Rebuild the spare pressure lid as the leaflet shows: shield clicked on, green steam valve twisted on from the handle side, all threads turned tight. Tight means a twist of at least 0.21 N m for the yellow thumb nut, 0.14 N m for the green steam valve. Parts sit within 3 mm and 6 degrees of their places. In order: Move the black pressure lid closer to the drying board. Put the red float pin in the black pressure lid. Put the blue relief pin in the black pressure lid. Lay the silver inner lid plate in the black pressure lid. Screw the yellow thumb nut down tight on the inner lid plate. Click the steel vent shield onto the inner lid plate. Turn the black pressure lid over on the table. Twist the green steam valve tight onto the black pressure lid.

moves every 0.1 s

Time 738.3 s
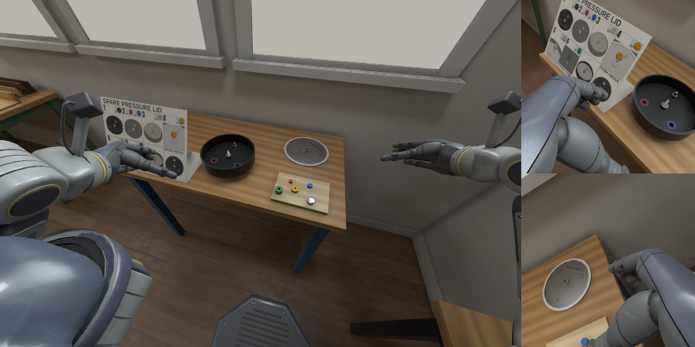C548 R590579342435556551572524565096t515488623i521606624m504606625r487607622l472604602e620599245 L441574325548574546574494433096t515512623i521394624m504394625r487393622l472396602e385590262

R500499499 L500500499
hold
Li501500500r500511501l500502501
Li502500500m501500500r500542494l502524507
Lm502500500r502564467l506554496
Li502500500r503553448l507562468
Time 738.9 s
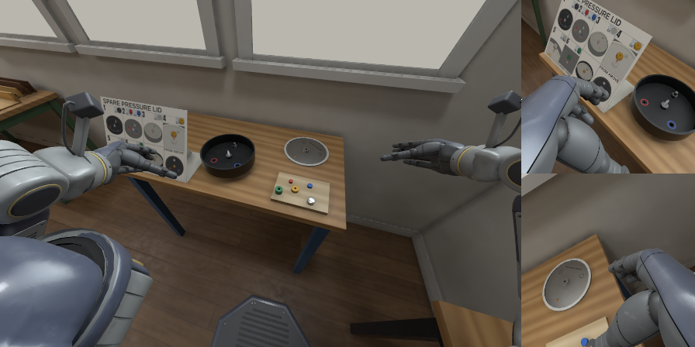C548 R590579342435556551572524565096t515488623i521606624m504606625r487607622l472604602e620599245 L441574325548574546574494433096t515512623i523395624m505394625r488435615l474421609e385590262

Lr502526452l504540454
Ll502514464
Lr500500492
Ll501500497
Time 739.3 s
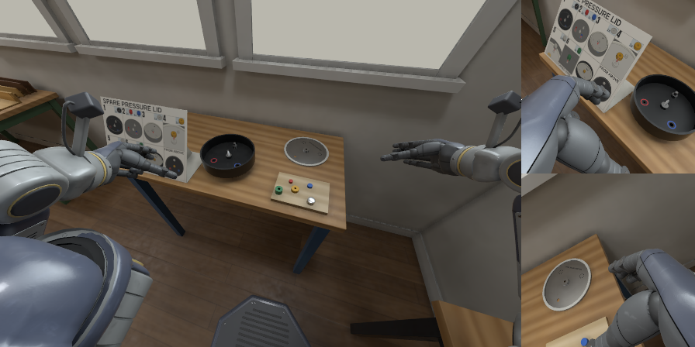C548 R590579342435556551572524565096t515488623i521606624m504606625r487607622l472604602e620599245 L441574325548574546574494433096t515512623i524395624m506394625r490460567l478462564e385590262

Lr500499499l501500498
Ri501500500r500489501l500498501 Ll501500498
Ri502500500m501500500r500458494l502476507
Rm502500500r502436467l506446496 Ll500500498
Rm502500500r503447447l507438468
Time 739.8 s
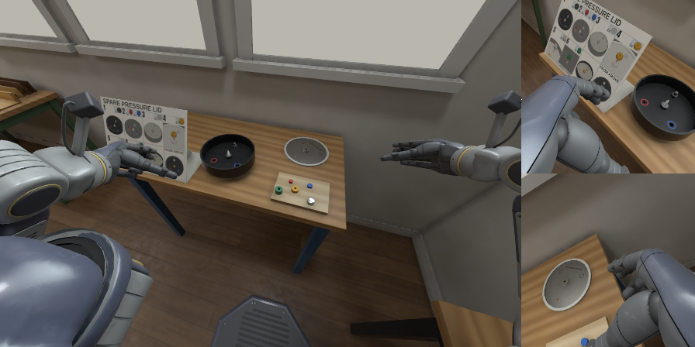C548 R590579342435556551572524565096t515488623i523605624m505606625r488565615l474579609e620599245 L441574325548574546574494433096t515512623i524395624m506394625r490460566l479462562e385590262

Ri501500500r502475452l504460454
Rl502486464 Ll500499499
Rr500500493
Rr500500498l501500497
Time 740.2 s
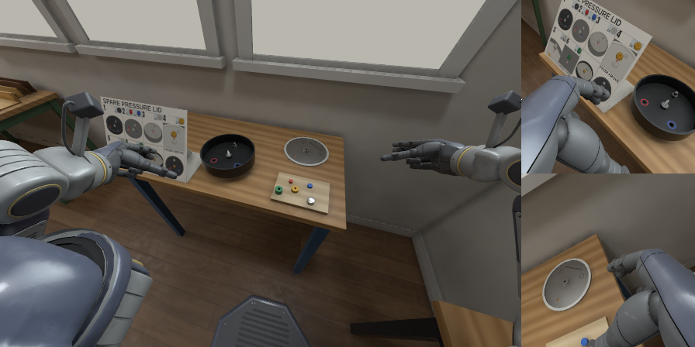C548 R590579342435556551572524565096t515488623i524605624m506606625r490540568l478538564e620599245 L441574325548574546574494433096t515512623i524395624m506394625r490460566l478461560e385590262

R500498499l501500498 L500497499
R500492499r500500499l501500498e500492500 L500491499e500492500
R499484499e499484500 L499484498e501485499
R499477498l500500498e500479501 L499478498e500478500
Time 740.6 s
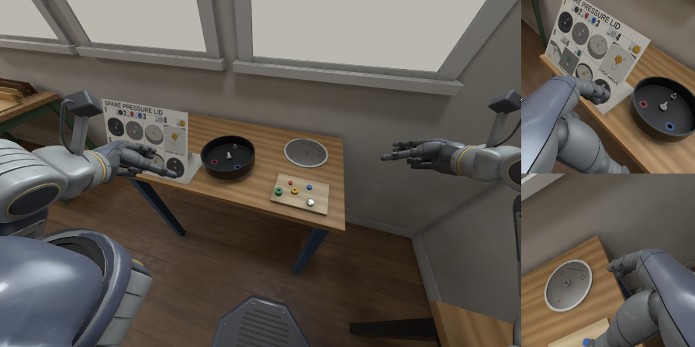C549 R590579342435556551572524565096t515488623i524605624m506606625r490540567l479538562e620598245 L441574325549574546574494433096t515512623i524395624m506394625r490460566l478461560e385589262

R500473498e502476503 L500473498e498473504
R500474499e502476502 L500474499e498473504
R500479499l500501499e500479500 L500479499e500479501
R500480499e499481500 L500480499e501481500
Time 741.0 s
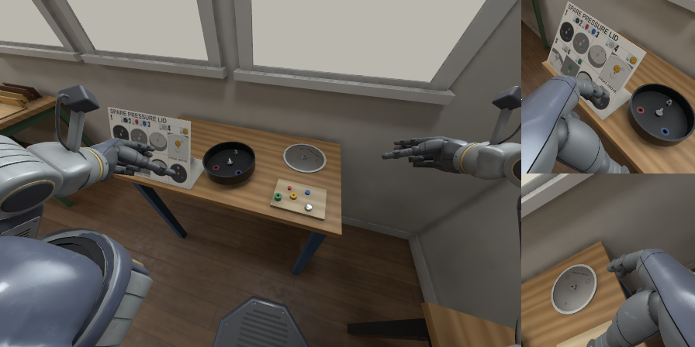C548 R590577342435556551572524565096t515488623i524605624m506606625r490540566l479538560e621598245 L441573325548574546574494433096t515512623i524395624m506394625r490460566l478461560e384588263

R500479499e500479500 L500479499e500479500
R499479499e500479500 L500479498e500480500
R500480499e499480500 L500480498e501481499
R500484499e498483498 L500484499e503486496
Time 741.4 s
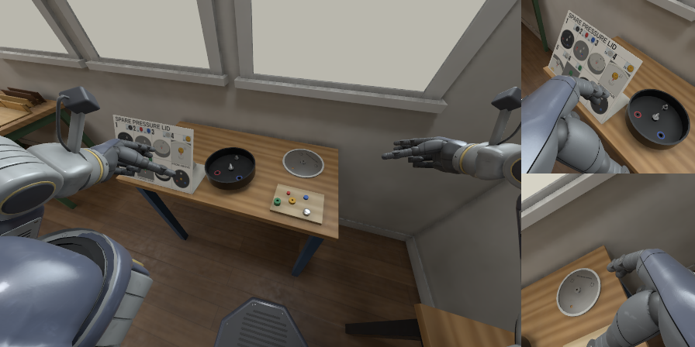C548 R590577342435556551572524565096t515488623i524605624m506606625r490540566l478539560e621598245 L441573325549574546574494433096t515512623i524395624m506394625r490460566l478461560e385589263

R500492499e498491498 L500492499e502493497
hold
R500499498
hold
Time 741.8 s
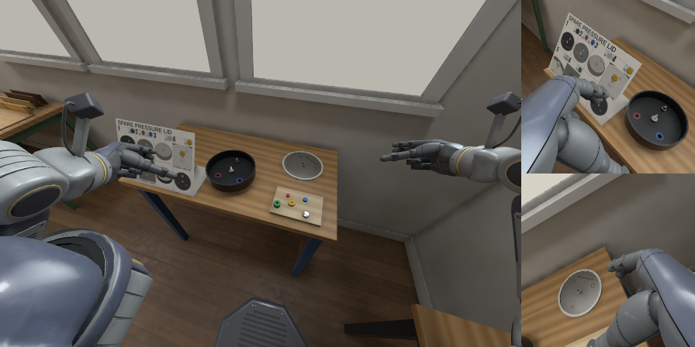C548 R590579342435556551572524565096t515488623i524605624m506606625r490540566l478539560e620600245 L441575325548574546574494433096t515512623i524395624m506394625r490460566l478461560e385590262

hold
R497498499500499499500t500501500i500499500m500499500 L500498499501501500500t500499500i500501500m500501500
R483496499498495497500t500509501i500488501m500491500 L504496501502507501500t500491501i500512501m500509500
R468495499496490494500t500512501i500485501m500488500 L508495503503514503500t500489501i500515501m500512500
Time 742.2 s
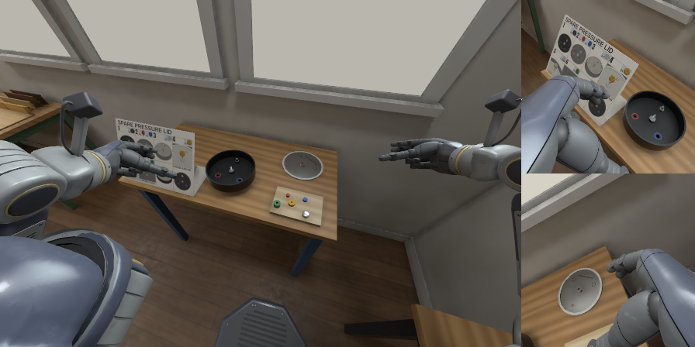C548 R587578342435558548570523567096t515490623i524602625m506604625r490540566l478539560e621598246 L442574326550574545571495429096t515510623i524398625m506396625r490460566l478461560e386591263

R457500500495487491500t500515501i500486500m500488500e505481522 L510500505504517503500t500485501i500514500m500512500
R452508501495486490500t500512500i500489500m500488500e502483524 L511507505504517502500t500488500i500511500m500512500
R452515500495485490500t500511500i500488500m500488500e498489524 L510511504504517502500t500487500i500512500m500512500
R455521499496485489500t500514500i500487500m500488500e495493522 L508512504505517502500t500486500i500511500m500512500
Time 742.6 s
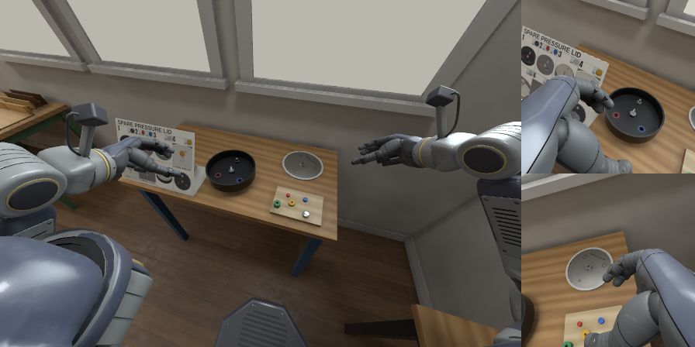C548 R567582342436571530558519579065t515506624i524585625m506588625r490540566l478539560e622591256 L447576328557574535550502413065t515494624i524416625m506412625r490460566l478461560e391602261

R459527499497485489500t500512500i500494500m500488500 L507513503505516502500t500494500i500505500m500511500
R463532500497485489500t500504500i500495500m500495500 L507514502505516502500t500496500i500504500m500505500e526531495
R470539500497485489500t500502500m500495500 L506514502505517502500t500497500i500502500m500504500e529531500
R478542500498486490500t500499500i500499500m500499500 L505515502505517501500t500489499i499506499m500504499r500500499l501500499e529526498
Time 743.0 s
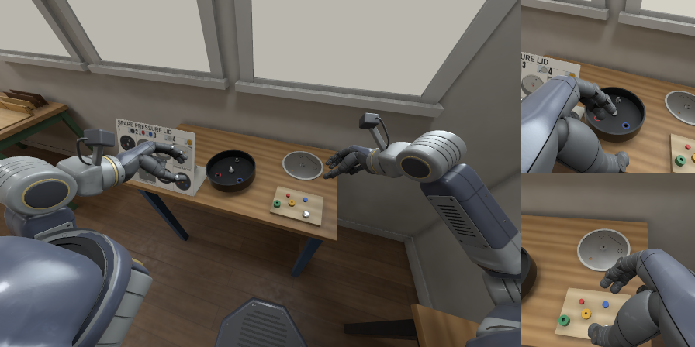C548 R552595341443581514543515589047t515516624i524577625m506578625r490540566l478539560e618592264 L450582329562574526529509405049t515486624i524422625m506421625r490460566l478461560e403616259

R487539500499487491500t501513498i500494499m500493498r500501498l500500499 L505515502505517501500t500498500i500501500m500502500l501500500
R493532499499490492500t500502500i500499500m500498500r500501500 L504515501505517501500t501490499i500505500m500506499l500500499e516513492
R498518498500495495500t501512498i500493499m500494499r500500499 L504515501505517501500t500504500i500498500m500499500l500501500e513510492
R500505498t499496501i500502501m500501501r500500501l501500500 L503516501505517500500i500498500l500501500e513509496
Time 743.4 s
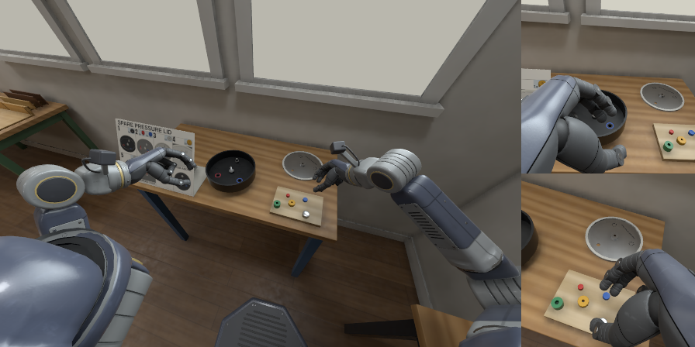C549 R547611341453588503529512595037t516522624i524573625m506574625r490541566l478539559e616596263 L452589330567573514503516401037t515478624i524426625m506426625r490460566l479461559e412623256

R500500499500500500500 L502516501505517500500r500500501l501500500
L502516501505516499500
Ri500502500 L502516501505516499500l500499500
Rt500499500 L502516501505517499500
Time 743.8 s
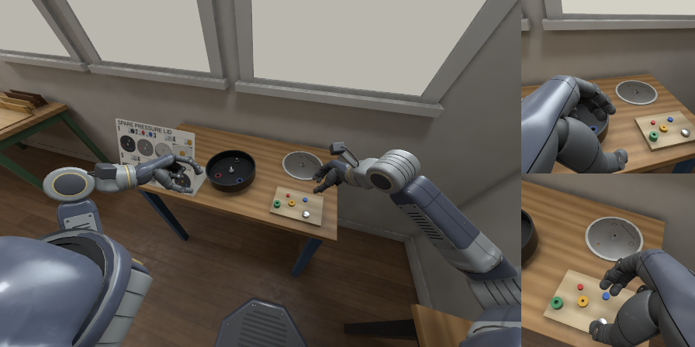C548 R547612341453588503529512595040t515519625i524574626m506574625r490540566l479539559e616596264 L453597331570572501476525406045t515483624i524423625m506423625r490460566l479461559e417626256

L501516501505517499500
L501516500505517498500
L501516500504517498500
L501516500504517498500
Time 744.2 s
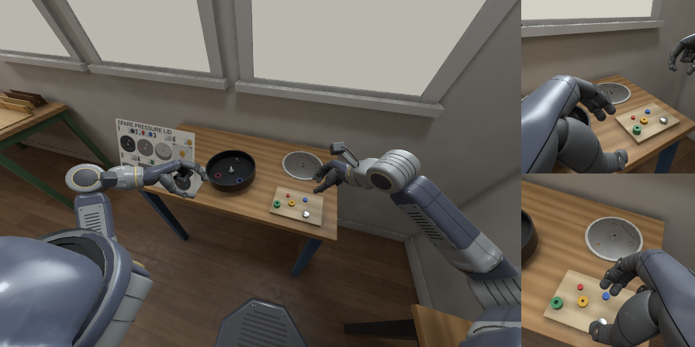C548 R547612341453588503529512595041t515519625i524575626m506574625r490540566l479539559e616596264 L454605331570570487453532418045t515483624i524423625m506423625r490460566l478461560e417626259

L500516501504516497500
L500514501504515497500e492495509
L500508499503509499500
L500502499501503500500
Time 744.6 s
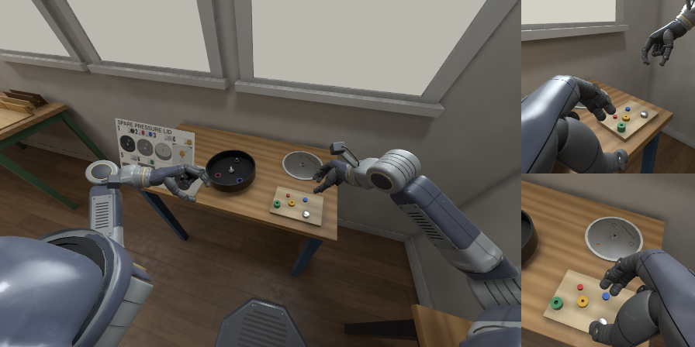C549 R547612341453588503529512595041t515519625i524575626m506574625r490540566l479539559e616596264 L454610331569568476439538431045t515483624i524423625m506423625r490460566l478461560e414625262

hold
R501499498
hold
hold
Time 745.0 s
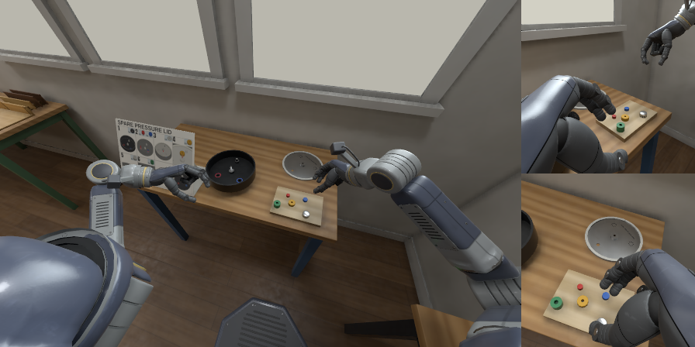C548 R548611341453588503529512595041t515519625i524575626m506574625r490540566l479539559e616596264 L454610331569569476438538432045t515483624i524423625m506423625r490460566l478461560e414624263

L500500498
R500499498
hold
L501499498
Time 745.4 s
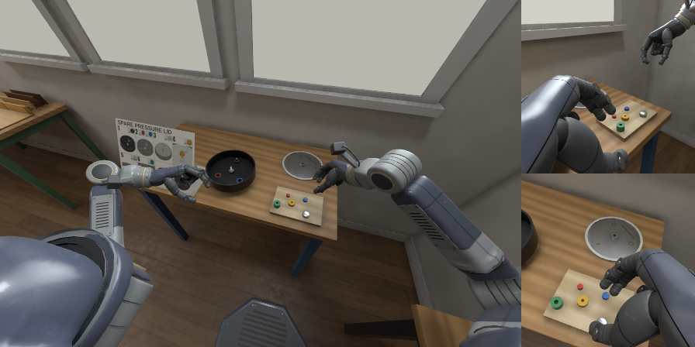C548 R548611341453588503529512595041t515519625i524575626m506574625r490540566l479539559e616596263 L454611331569569476438538431045t515483624i524423625m506423625r490460566l478461560e414625262

hold
hold
B502501501
B509504504
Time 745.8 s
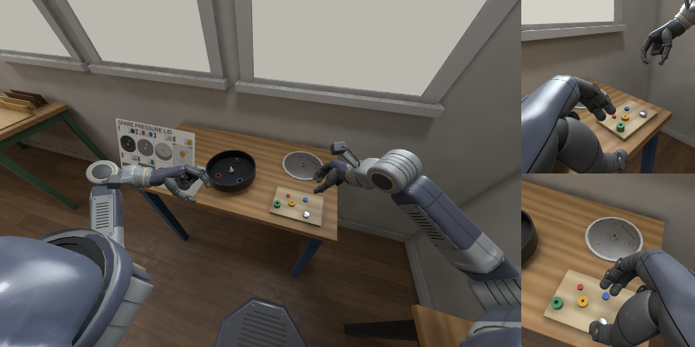C548 R547611341453588503529512595041t515519625i524575626m506574625r490540566l479539559e616596264 L454610331569569476438538431045t515483624i524423625m506423625r490460566l478461560e415625263

B519509509
B529514514
B538519518
B544522521
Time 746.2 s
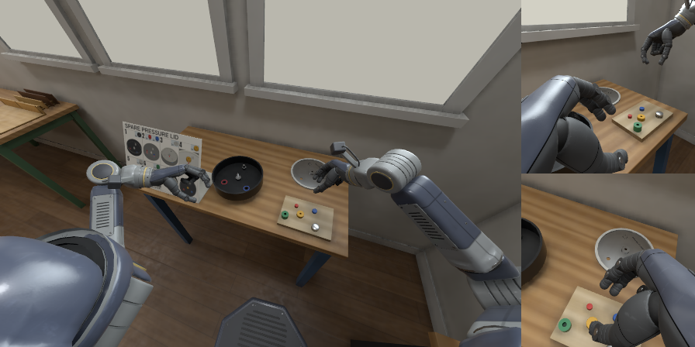C548 R547611341453588503529512595041t515519625i524575626m506574625r490540566l479539559e615596265 L454610332568569476438538432045t515483624i524423625m506423625r490460566l478461560e414625264

B549524523
B552526525
B553527526
L499499498 B552526526
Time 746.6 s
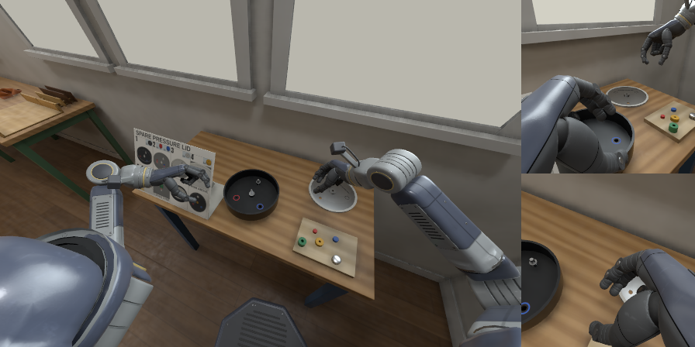C549 R547611341453588503529512595041t515519625i524575626m506574625r490540566l479539559e617596259 L454611331569569476438538431045t515483624i524423625m506423625r490460566l478461560e415625260

B549524524
B545523522
B540520519
B533516516
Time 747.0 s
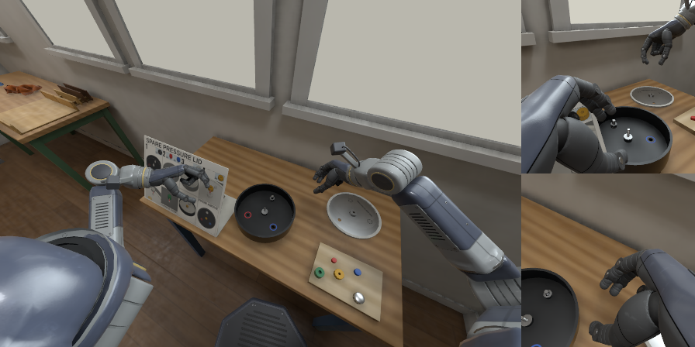C549 R548611340453588503529512595041t515519625i524575626m506574625r490540566l479539559e617595259 L454611330569568475438538431045t515483624i524423625m506423625r490460566l478461560e416625260

B523511511
B513506507
hold
hold
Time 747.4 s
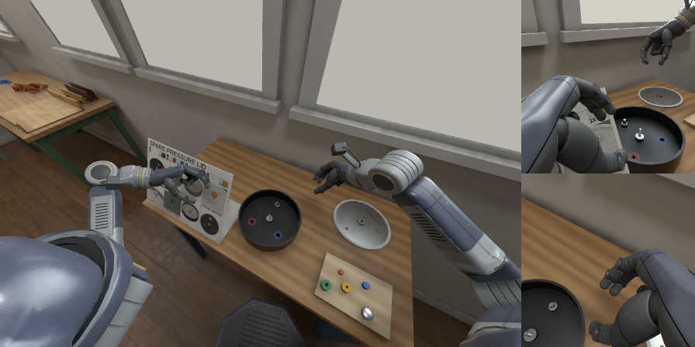C549 R548611339454588503529512595041t515519625i524575626m506574625r490540566l479539559e617595262 L454611330569568475438538431045t515483624i524423625m506423625r490460566l478461560e415625260

hold
hold
hold
hold
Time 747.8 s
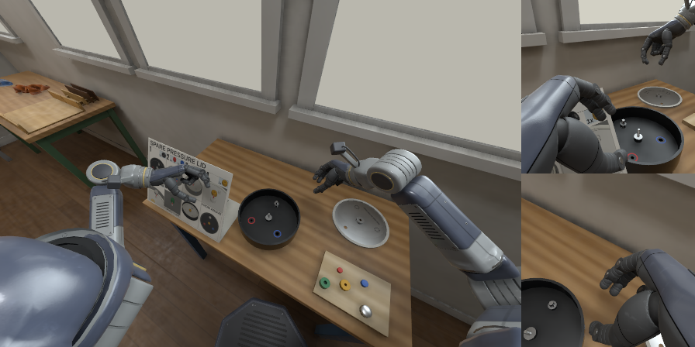C548 R548611341453588503529512595041t515519625i524575626m506574625r490540566l479539559e616596263 L454611331569569476438538431045t515483624i524423625m506423625r490460566l478461560e414625262

hold
hold
hold
hold
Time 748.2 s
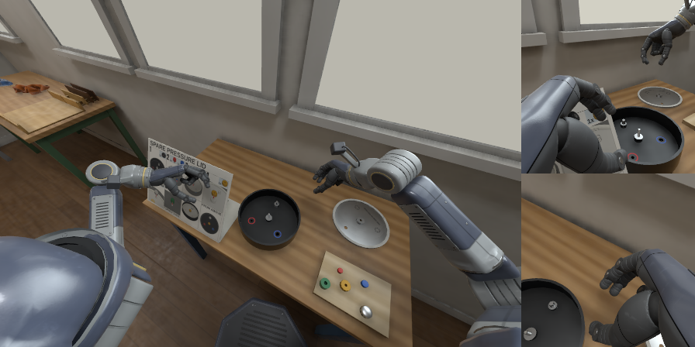C548 R547611341453588503529512595041t515519625i524575626m506574625r490540566l479539559e616596264 L454610331569569476438538431045t515483624i524423625m506423625r490460566l478461560e414625263

R487510500500495496500
R473522500500490491500
R466529500500488489500
R465531498501487488500e485499523
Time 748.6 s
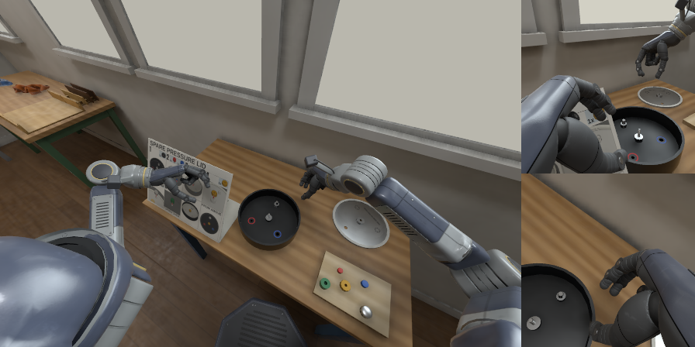C549 R536622340465594497516509598041t515519625i524575626m506574625r490540566l479539559e612596270 L454611331569569476438538431045t515483624i524423625m506423625r490460566l478461560e414625262

R465533496502487488500e485499522
R466533496502487489500
R467534495503487489500
R467534495504487488500
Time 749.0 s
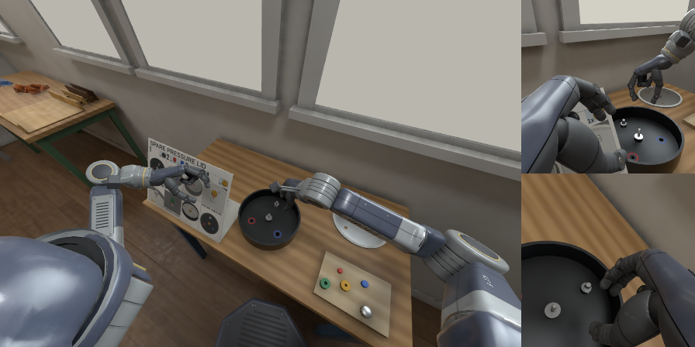C548 R522637339484599495496504600041t515519625i524575626m506574625r490540566l479539559e604597279 L454611331569569476438538431045t515483624i524423625m506423625r490460566l478461560e415625262

R467535495504487488500e476503520
R469534494504487490500e476503518
R477530494503490492500
R486524494503493495500
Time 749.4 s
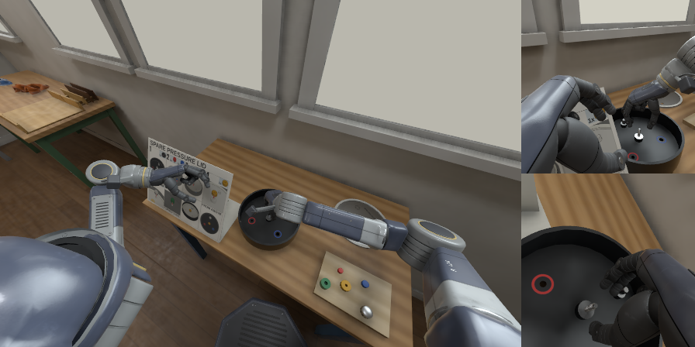C549 R511651337499600499479501598041t515519625i524575626m506574625r490540566l479539559e593598287 L454610331569568476438538431045t515483624i524423625m506423625r490460566l478461560e415624262

R494513496502497498500
R499504498
hold
hold
hold
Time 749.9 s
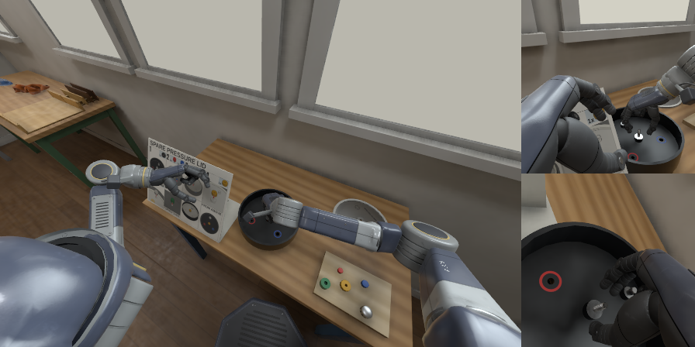C549 R510654336500600500478500598041t515519625i524575626m506574625r490540566l479539559e591600287 L454610331569569476438538431045t515483624i524423625m506423625r490460566l478461560e415624262

hold
R502509499t500505499i500497499m500498499
R502518499t501518497i499491499m500492498r500500498l500500499
R501517499t501507499i500497499m500497499r500500499l500499500
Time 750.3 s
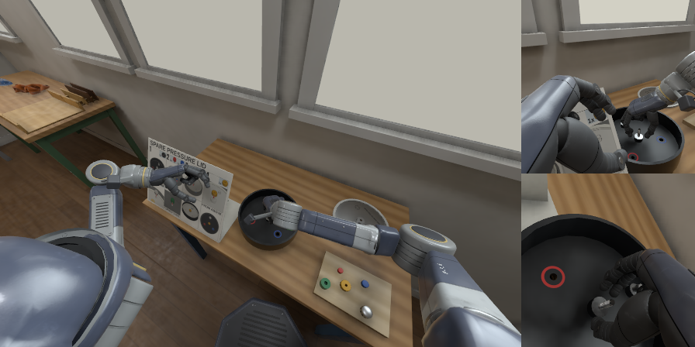C549 R510659336500600500478500598027t515528623i523570625m506570624r490540565l479539559e591602286 L454610331569569476438538431045t515483624i524423625m506423625r490460566l478461560e415624262

R501510499t502519495i499491498m500491498r500500498l500500498e499501500
R501505499t500492502i501502501m500502502r500500501l500500501e499498501
Rt499491502e499499500
Rt499488502i501504501
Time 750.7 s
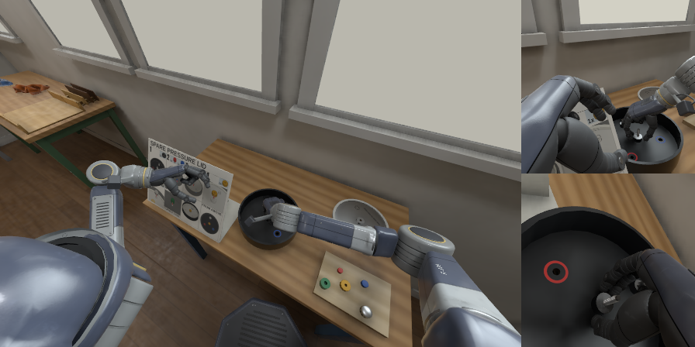C548 R510661337500600500478500598031t515524624i524570625m506570625r490540566l479539559e591602285 L454611331569569476438538431045t515483624i524423625m506423625r490460566l478461560e415625262

R500500499t500495500i500502500m500502500
Rt500504500i500495500m500495500
Rt500507500i500490500
Rt500511500i500493500
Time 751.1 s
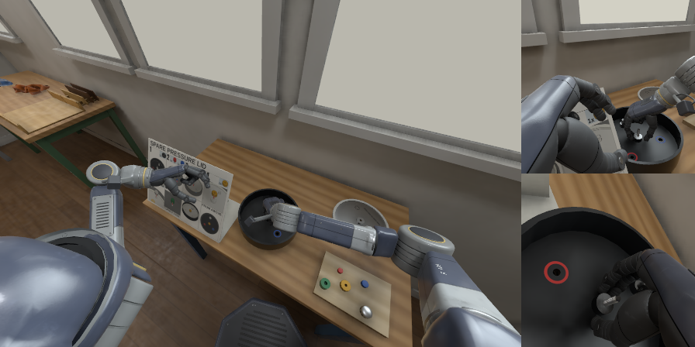C548 R510661337500600500478500598025t515526624i524566626m506566626r490540566l478539560e591602285 L454611331569569476438538431045t515483624i524423625m506423625r490460566l478461560e415625262

Rt500505500i500494500m500494500
Rt500504500i499500500
Rt501505499i499495499m500497499
Rt502517495i498490497m500493497r500500498l500500498
Rt503528489i498484495m500488494r500500497l501500497
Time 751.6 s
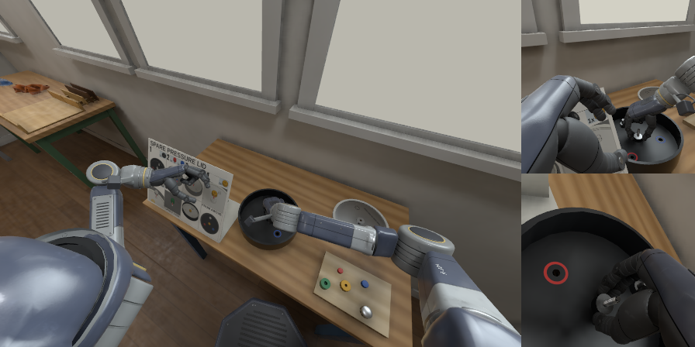C549 R510661337500600500478500598020t515530624i524564626m506564626r490540566l478539559e591602285 L454611331569569476438538431045t515483624i524423625m506423625r490460566l478461560e415625262

Rt503530487i498483494m500486493
Rt503530487i497482493m499485493r500500497l501501497
R501498498t503529488r500500497
R505490498499497500500l501500498
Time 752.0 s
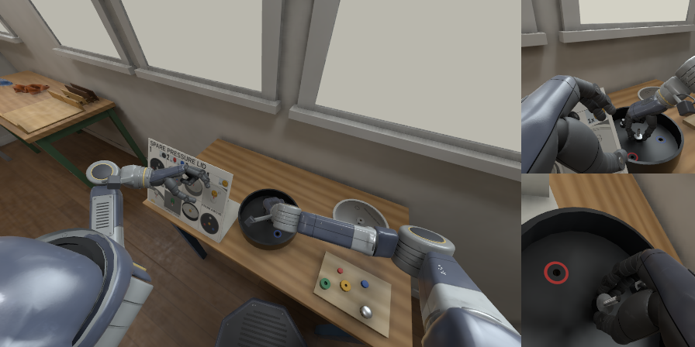C549 R510661336500600500478500597017t514531624i524564626m505563625r490540561l479540555e591603285 L454611331569569476438538431045t515483624i524423625m506423625r490460566l478461560e415625262

R513481497500495500500i497482494r500500497l500500498
R526477495501492500500t504528488i498483494m500487494l500500498
R538479491500489500500t503527490r500501497l500500498e540479481
R545486489500487500500t503525490i498484495m500488495l500501498e543476474
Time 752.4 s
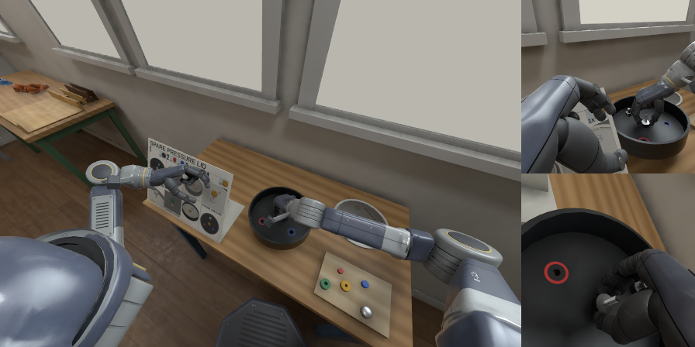C549 R523653334500600500464500593017t515531624i525563626m505563625r490541558l479540553e603596280 L454611331569568476438538431045t515483624i524423625m506423625r490460566l478461560e415625262

R544494490501488500500t503524491i497485495r500501498e538477472
R531505493500491500500t503523492i497486496m500489496e524486479
R516512496500494500500t503521493i497487496m501490496r500501499l500501499e510495489
R506509498500497500500t503519494i497488496e503498496
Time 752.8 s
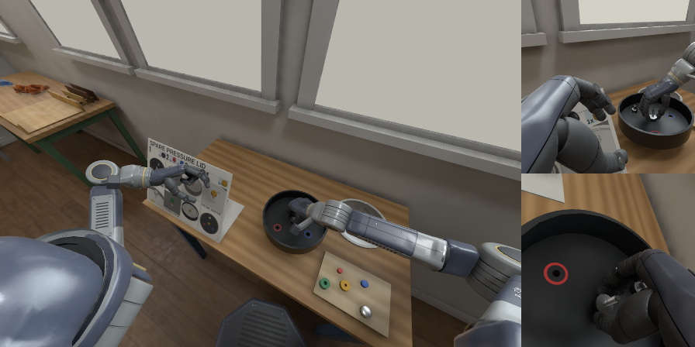C549 R534657332500600500453500588018t515531624i525563626m506563626r490542557l478541552e614591270 L454610331569569476438538431045t515483624i524423625m506423625r490460566l478461560e414625262

Rt502518494m500491496r499501499e501498500
Rt502516495i498490497m500492497r499501499
Rt502516495m499493497
hold
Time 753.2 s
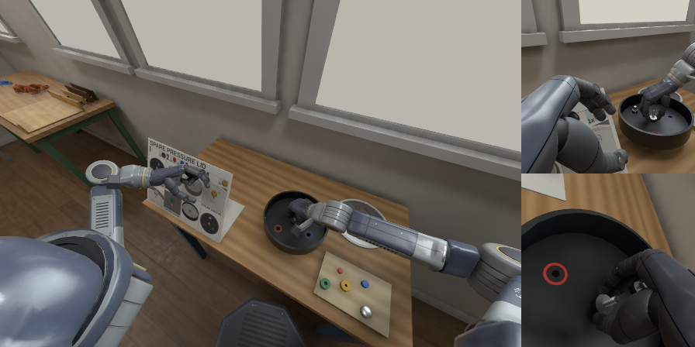C549 R535657332500600500453500588018t515530624i524563626m506563626r490543556l478542551e615591270 L454610331569569476438538431045t515483624i524423625m506423625r490460566l478461560e415625262

Rt502517495
R500499498
R499502498501500501500i498489496m500492496
R499504498
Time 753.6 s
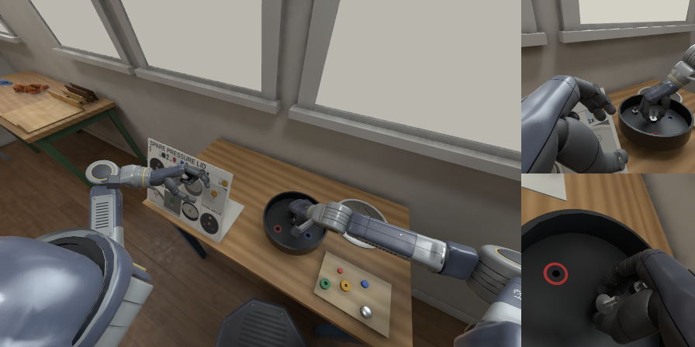C549 R535659331499600500453499588018t515530624i524563626m505563626r490543556l478542551e615591269 L454610331569569476438538431045t515483624i524423625m506423625r490460566l478461560e415625262

R500504498501500501500
R500503498501500501500t502518494
R500501498t503520493i498489496m500492496
Rt503521493
